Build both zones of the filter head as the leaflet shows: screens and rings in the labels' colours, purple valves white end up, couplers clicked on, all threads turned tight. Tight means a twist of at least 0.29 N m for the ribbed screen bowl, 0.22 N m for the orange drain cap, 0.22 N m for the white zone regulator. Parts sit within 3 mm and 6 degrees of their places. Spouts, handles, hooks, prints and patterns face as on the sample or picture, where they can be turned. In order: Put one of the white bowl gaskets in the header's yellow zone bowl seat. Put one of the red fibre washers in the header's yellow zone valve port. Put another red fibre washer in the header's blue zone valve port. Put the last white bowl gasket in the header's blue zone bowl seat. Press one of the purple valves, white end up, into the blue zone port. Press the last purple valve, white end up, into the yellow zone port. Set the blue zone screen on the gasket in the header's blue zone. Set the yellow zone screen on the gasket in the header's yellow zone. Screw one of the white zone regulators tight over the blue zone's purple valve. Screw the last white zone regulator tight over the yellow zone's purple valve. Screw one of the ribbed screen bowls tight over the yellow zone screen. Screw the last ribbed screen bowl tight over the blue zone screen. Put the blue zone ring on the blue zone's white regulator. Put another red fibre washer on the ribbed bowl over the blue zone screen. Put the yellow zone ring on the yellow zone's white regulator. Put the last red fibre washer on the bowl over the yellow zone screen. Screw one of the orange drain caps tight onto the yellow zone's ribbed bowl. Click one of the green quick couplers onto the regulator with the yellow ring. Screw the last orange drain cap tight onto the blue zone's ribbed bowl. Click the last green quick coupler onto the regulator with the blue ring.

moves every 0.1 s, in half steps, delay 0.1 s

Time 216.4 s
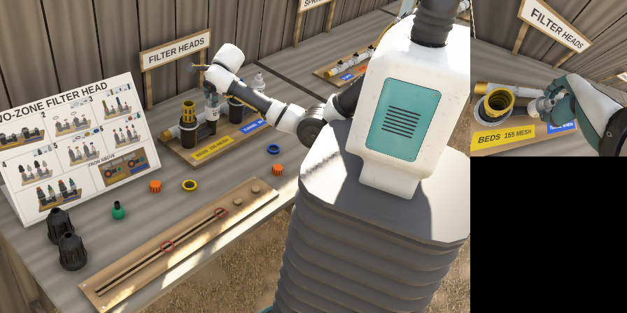C540 R498711566501600501471499596031t515524624i523569625m506570625r490540566l478539559e569683499

R499496496500512500500t500503500i500495500m500496500
R500496498500522500500t500503500m500496500
R502498498500550500500t500500501i500495500m500496500
R502498498500578500500t500498500i500495500m500501500
R500498498500590500500t501506499i500497499m500498499
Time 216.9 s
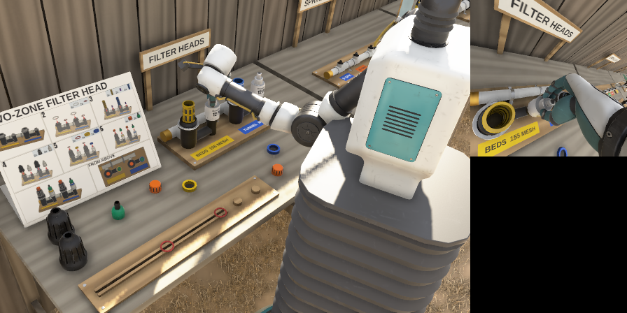C540 R498711566501600500500500600024t514525625i524564626m506566625r490540566l478539559e565681498

R502498498500594498500t502517495i499493497m500493497r500500497l501501498
R503498497500596498500t503525492i498490496m500487495
R505496495500590500500t504526491i498489496m499485494r500500497l501501497
R509496494500574500500i498489496m499483493r500500497
R508496492500560498500t507524492i498491497r500500497l500500498
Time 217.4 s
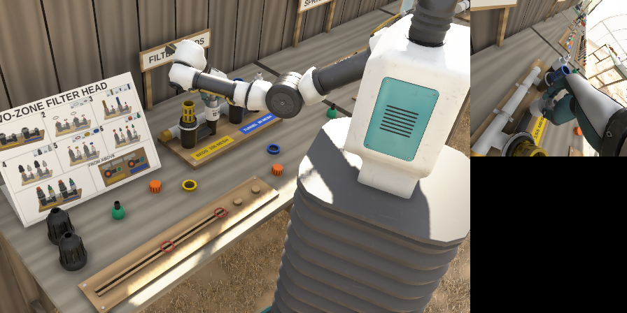C540 R497712567500600500573500568018t511530623i524559624m507568625r490540563l479540557e548665505

R508496490498552498500t510524491m499482493r500500497l500500498
R508496490498544500500r500500497l500500498
R509496488498524500500t514525491i498494498l500501498
Rm497481492r500501497l500501498
R505494495500498500500t516525491l500501498
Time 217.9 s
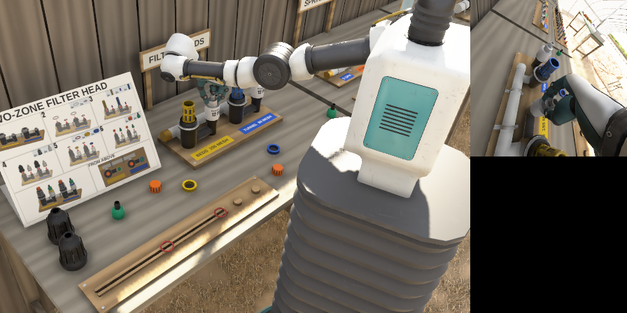C540 R497712568501600500592499539016t507531623i524556624m508568626r490540559l479540554e539648512

hold
Rt518525491r500501499l500501498
R506494492
Rt518526490r499501499
R506494490498500500500t504515495i499497499m499487495
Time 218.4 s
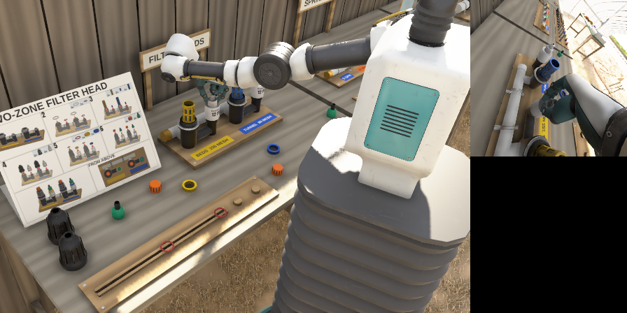C540 R497712568501600501591499541009t522537622i523555623m507566625r490542557l478542551e539648512

R501492487498492500500t488492503i500501501m500499500r500499500l500500501
R499492486500488500500t486484504i501503500m501506501r501499501
Rt486483504i501505501m501508501
Rt488480503i501511501m501510501r500500501l500499501
Rt486475502i500514501m500507500r500500503l500500502
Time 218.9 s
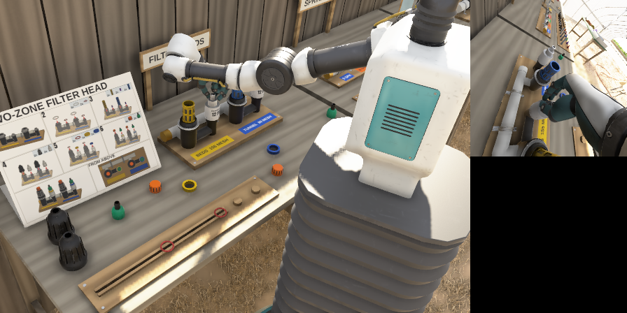C540 R498711569502600502590498544010t524539621i524559624m507570626r491541557l478542552e540651511

Rt485474502i500512501m499503500r500499504l501498505
R501498496498498502500t495489500m499500499l500499503
Rt502501500i500504500r499500505l501497504
R502498502t505506500r499500504l501499503
hold
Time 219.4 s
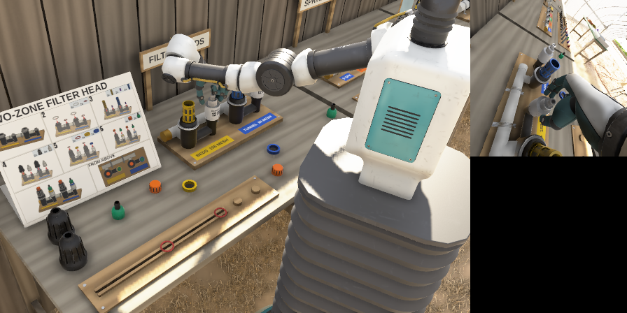C540 R498711567501600500589499545043t512516624i524573625m506574625r490540563l478539557e541652511

R502490498500498500500t502493500i500510500m500509500r500500502l500500502
R501470496500492500500t501485500i500516500m500517500
R501456496500480500500m500515500l500500501
R501456496500464500500i500508500
R503464497500450500500
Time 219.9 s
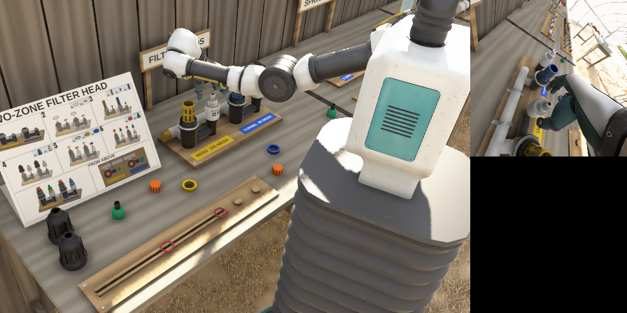C540 R497705567501600500584499555069t515505624i524589625m507589625r490540566l478539560e542655510

R502468498500444500500
R502468498498442500500
R502468498498444500500
R502472498500450500500
R501482496502472500500
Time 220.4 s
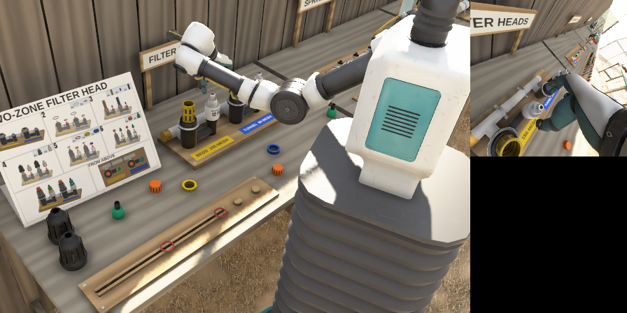C540 R498697567500600499547501588072t515504624i524590625m507590625r490540566l479539560e551668504

hold
hold
R500498498
B501501504
B502503514
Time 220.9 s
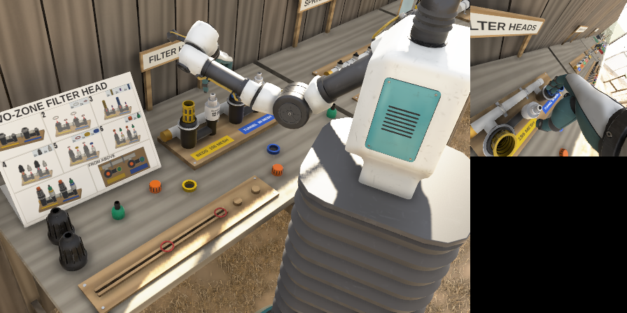C540 R498696567501600500539500592072t515504624i524590625m507590625r490540566l479539560e552670502

B504506526
R499496496500500500500 B505508539
B507511550
B508513559
B509515566
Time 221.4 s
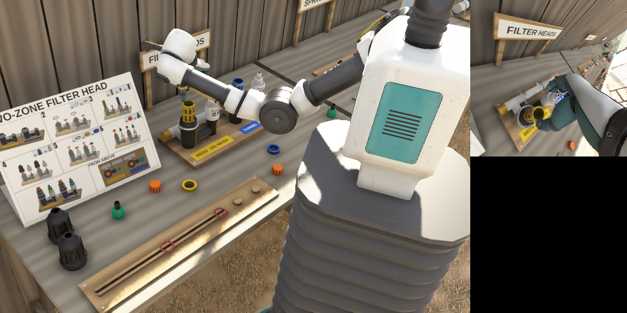C540 R478696551500600499527500596072t515504624i524590625m507590625r490540566l479539560e543670495

B509516574
B510517576
R503496497 B510517578
B510517577
B509516573
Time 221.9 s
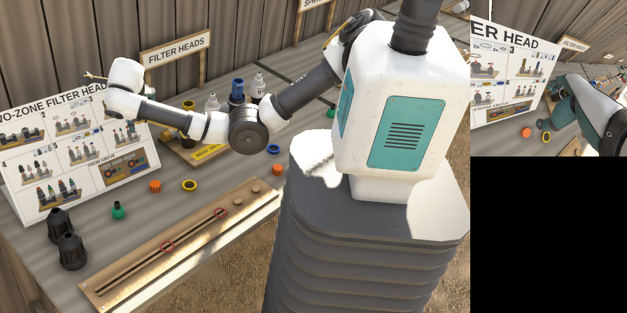C540 R444696509501600500499500600072t515504624i524590625m507590625r490540566l479539560e522670475

B509515567
B508513561
B507511551
B505509541
B504507529
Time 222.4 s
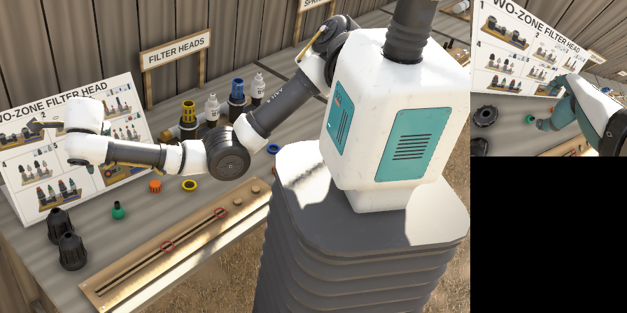C540 R426696470501600500477500597072t515504624i524590625m507590625r490540566l479539560e510670452

B502504516
hold
hold
hold
hold
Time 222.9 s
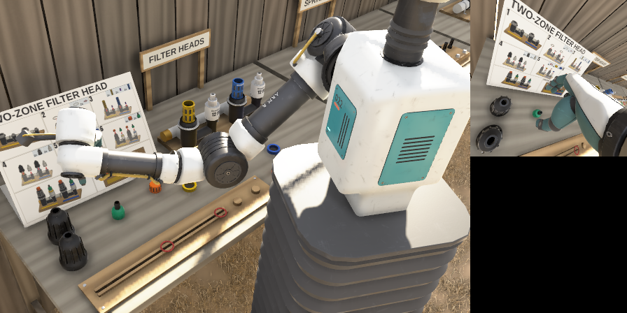C540 R425696462501600500473500596072t515504624i524590625m507590625r490540566l479539560e508670446

hold
hold
hold
hold
hold
R486518491500476500500
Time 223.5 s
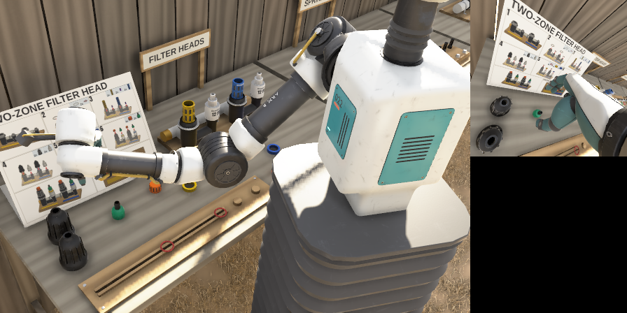C540 R424696462501600500473500596072t515504624i524590625m507590625r490540566l479539560e508670446

R467540481500452500500
R460552476500440502500
R457556475500436502500
R457556475498434502500
R457554475498434502500
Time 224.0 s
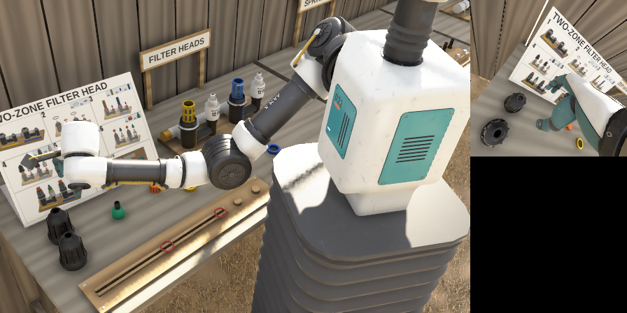C540 R416707458501600500438500578072t515504624i524590625m506590625r490540566l479539560e510673448

R462550476500440502500
R467544481500448502500
R481526488498468502500
R495506495498488502500
hold
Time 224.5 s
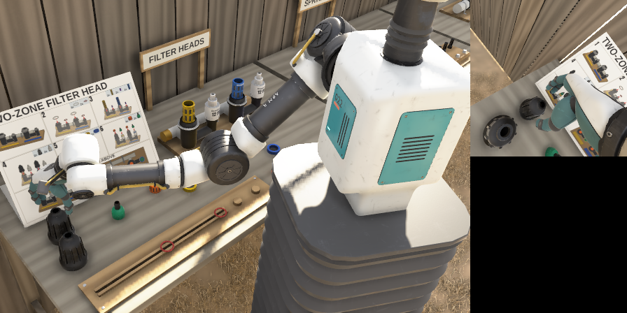C540 R407719453500600500409500540072t515504624i524590625m506590625r490540566l479539560e509673451

hold
hold
hold
R502510500t500505500i500498500m500498500
R502522502t501513501i499494501m500495500r500500499l500500498
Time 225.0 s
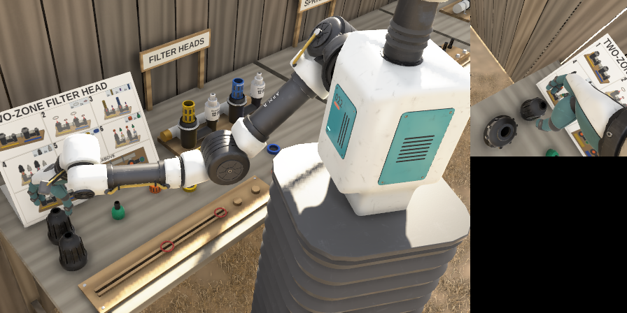C540 R406719452500600500408500539072t515504624i524590625m506590625r490540566l479539560e509673451

R504530501t500506500i500497500m500498500r500500501l501500500
R504532499t500498500i500499500m500499500
R503534497r500500501l500500501
R502532498i500501500
R502524498
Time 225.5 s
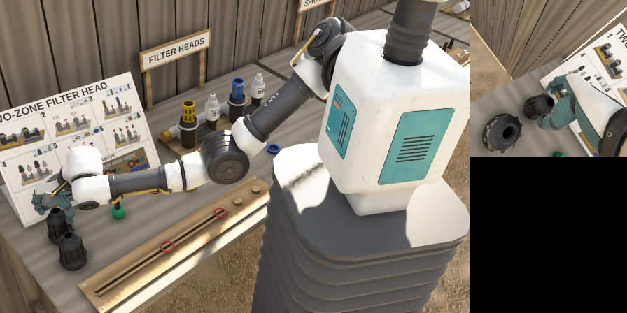C540 R407729453500600500408500539065t515507624i524587625m506587625r490540566l479539560e509673452

R502516500
hold
hold
hold
hold
R502498498t500506500i500495500m500495500
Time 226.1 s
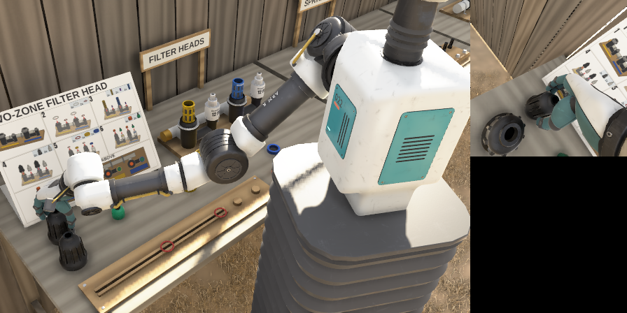C540 R407732453500600500408500539066t515507624i524587626m506587625r490540566l478539560e509673452

R502500498
Rt500506500m500495500
Rt500505500i500495500m500495500
Rt500504500i500495500m500495500
Rt500504500i500495500m500495500
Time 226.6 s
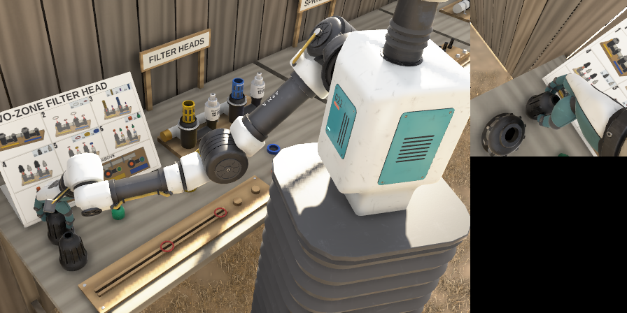C540 R406733453500600500408500539052t515514624i524580626m506581625r490540566l478539560e508673452

Rt500499500i500495500m500501500
Rt500506500i500497500m500498500r500500499
Rt501518498i499493499m500492498r500500497l501501498
Rt502530494i499488498m499486497
Rt502531492i498486497m499486496r500500497l501501497
Rt502531492i498483497m500484496r500500497
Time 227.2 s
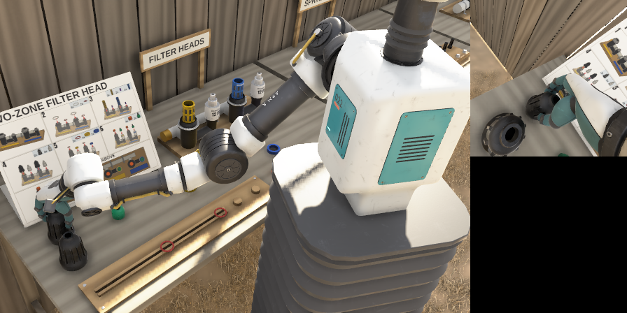C540 R406733453500600500408500539047t515516624i524578626m506578625r490540564l479540558e508673452

R504490499500498500500m500483496r500500497l500500498
R504462499500486500500r500500497l500500498
R502428500500472500500r500500497l500500498
R502406500500456500500
R502398500500440500500r500501497l500501498
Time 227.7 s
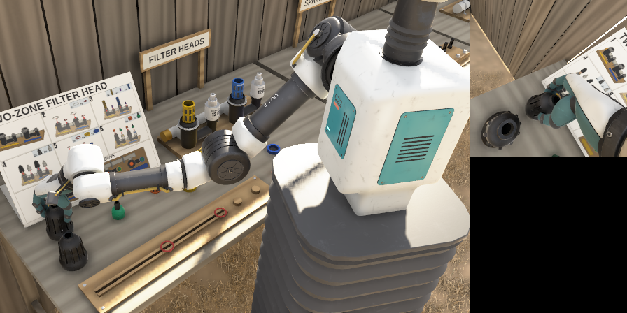C540 R407726453500600499405500530046t515516625i524577626m506578625r490540560l479540555e510674453

R502396500500432500500
R502396500500430500500
R502394498500430500500r500501499l500501498
R502396498500432500500
R502404498500438500500
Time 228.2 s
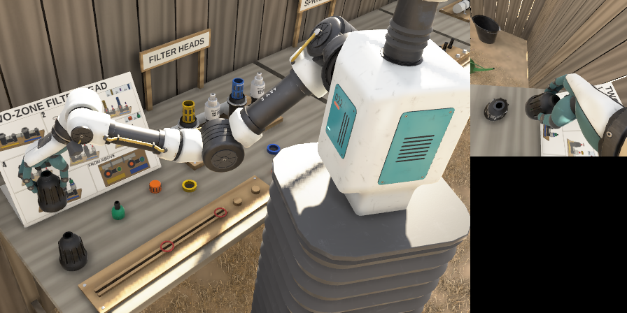C540 R407699453500600500404500471046t515516625i524577626m506578625r490541557l478541552e506672463

R502420500500450498500r499501499
R502454500500472498500
R502480500
hold
hold
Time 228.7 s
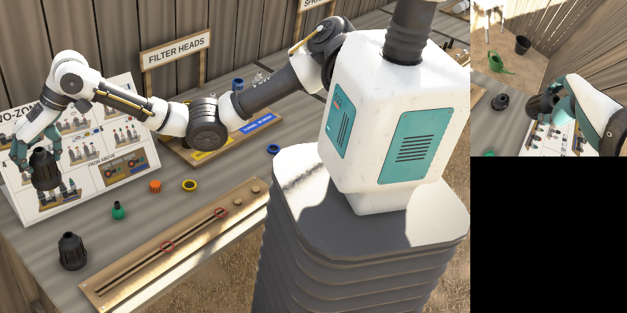C540 R406684453500600500421500439046t515516625i524577626m506578625r490542556l478542551e498664468

hold
B496497495
B489492487
B482487478
B475482471
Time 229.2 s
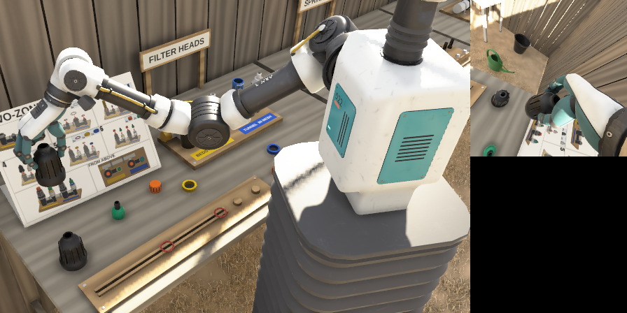C540 R409684459501600500419501441046t515516625i524577626m506578625r490542556l478542551e500664472

B469478464
B464475458
R504496499 B462475455
B461474453
B461474454
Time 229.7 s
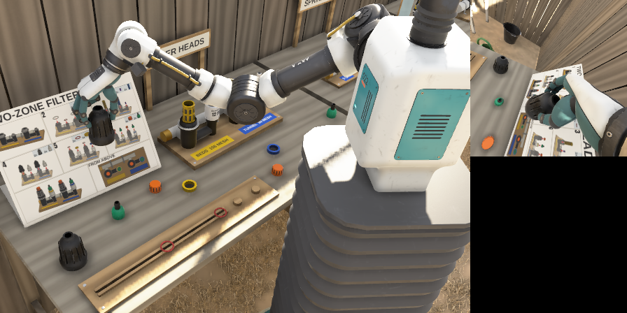C540 R432684500500600500411500454046t515516625i524577626m506578625r490542556l478542551e522664497

B464475457
B468477462
B473481467
B478485474
B486490483
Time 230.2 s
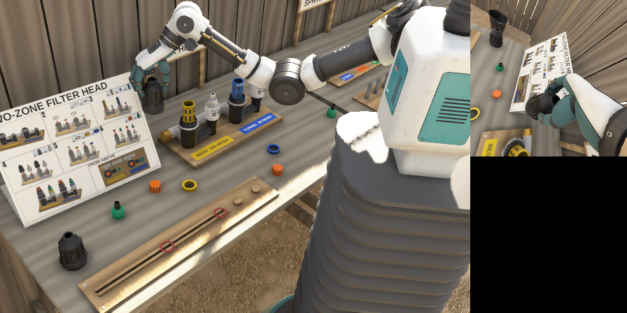C540 R459684535500600500406500467046t515516625i524577626m506578625r490542556l478542551e549664519

B493495492
hold
hold
hold
hold
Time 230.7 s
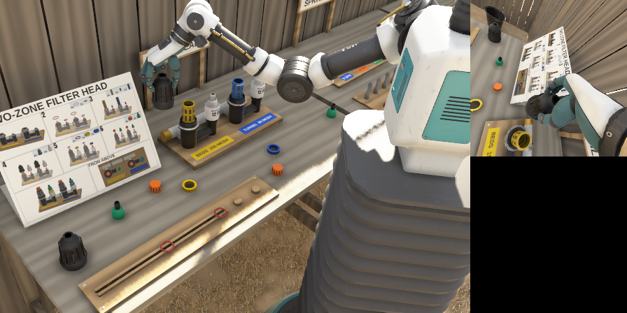C540 R463684539500600500405500469046t515516625i524577626m506578625r490542556l478542551e555664523

hold
hold
hold
hold
hold
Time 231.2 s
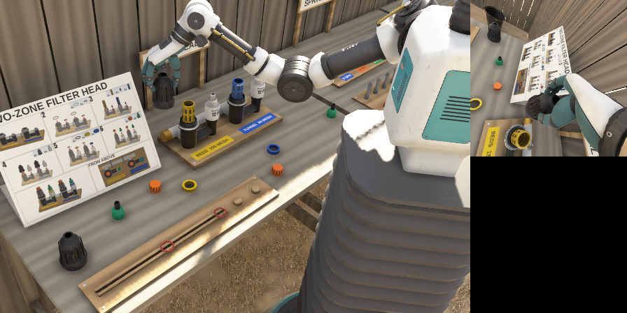C540 R464684540500600500405500469046t515516625i524577626m506578625r490542556l478542551e555664524

R515494505500474500500
R532490513500446500500
R540488522500434502500
R541490519500434500500
R541492517500434500500
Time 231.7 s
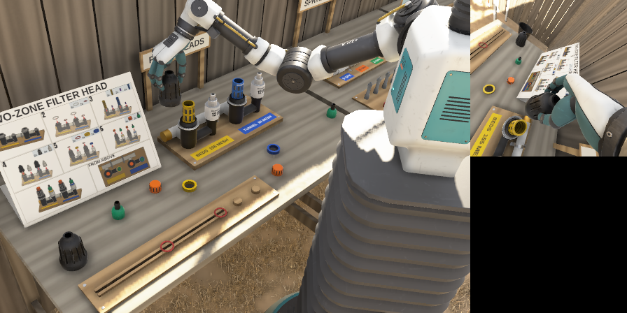C540 R469683543500600500423500436046t515516625i524577626m506578625r490542556l478542551e556661531

R536490514500434500500
R536494514500434500500
R536498514500438500500
R532510513500446500500
R525518509500458500500
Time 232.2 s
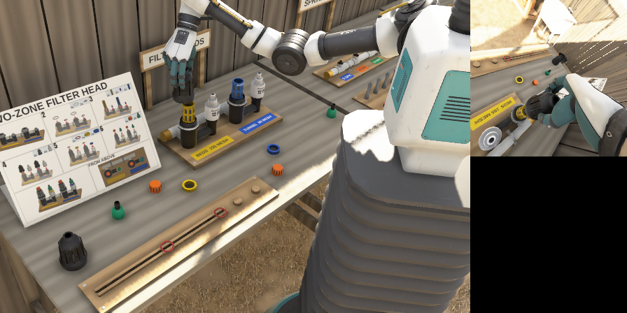C540 R479684548499600500476500403046t515516625i524577626m506578625r490542556l478542551e551650538

R515514503500476498500
hold
hold
hold
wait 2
R503498497
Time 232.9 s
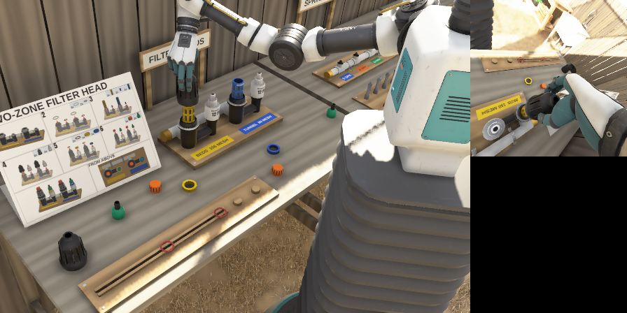C540 R481686549500600500486500401046t515516625i524577626m506578625r490542556l478542551e550648537

hold
R503496497
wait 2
R506502501
R507512503
R506528501
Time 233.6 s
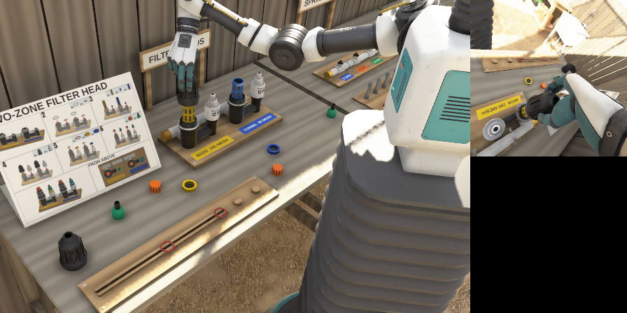C540 R481686549500600500486500401046t515516625i524577626m506578625r490542556l478542551e550648537

R503538497
R501544496
R502546498
R503544497
R503542497
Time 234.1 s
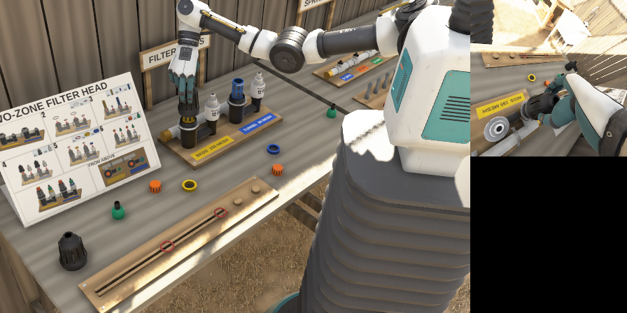C540 R481698549501600500486500401046t515516625i524577626m506578625r490542556l478542551e550649536

R503530497
R503514497
R503504497
hold
hold
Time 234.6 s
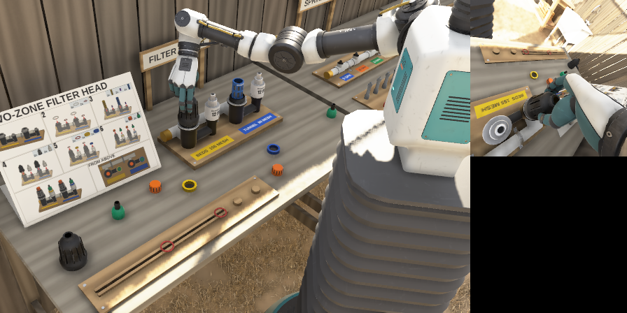C540 R481705549500600500486500401046t515516625i524577626m506578626r490542556l478542551e549649535

R504502499500520500500
R504502499502540500500
R504502499502558500500
R504502499500570500500
R504502499500580500500
